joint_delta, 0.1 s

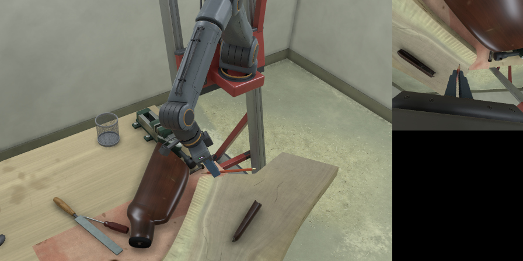R joints 56 34 88 22 76 44, 447 -412 126, 13 44 -89, -95 32 2, 7. Torso joints 618. Camera 1248 -1094 1141, -62 47 -63, 58 82 4

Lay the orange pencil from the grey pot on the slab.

R473512531548476483499
